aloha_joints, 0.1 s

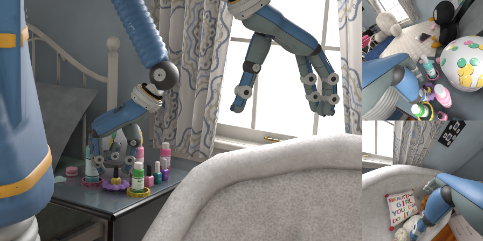R joints 119 -2 50 99 72 53 -70, 667 94 353, 0 0 -100, 100 0 0, 154, tips 26 -17 196, 37 167 199, 7 168 200, -22 168 194. L joints 97 53 29 98 103 67 30, 376 575 72, 6 12 -99, 99 -12 4, 23, tips 26 -40 198, 28 -109 200, 11 -70 120, -19 -65 107. Torso joints 339. Camera 156 -1088 585, 24 95 -22, 97 -23 5
[1.698, 0.923, 0.499, 1.715, 1.793, 1.167, 0.520, 0.15, 0.026, -0.040, 0.198, 0.028, -0.109, 0.200, 0.011, -0.070, 0.120, -0.019, -0.065, 0.107, 2.076, -0.027, 0.866, 1.731, 1.259, 0.916, -1.223, 1.00, 0.026, -0.017, 0.196, 0.037, 0.167, 0.199, 0.007, 0.168, 0.200, -0.022, 0.168, 0.194, 0.339]

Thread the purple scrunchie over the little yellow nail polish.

[1.839, 0.970, 0.449, 1.855, 1.737, 1.248, 0.523, 0.26, 0.027, -0.029, 0.198, 0.027, -0.121, 0.200, 0.011, -0.070, 0.120, -0.018, -0.065, 0.107, 2.077, -0.027, 0.866, 1.732, 1.257, 0.917, -1.220, 1.00, 0.026, -0.017, 0.196, 0.037, 0.167, 0.199, 0.007, 0.168, 0.200, -0.022, 0.168, 0.194, 0.339]
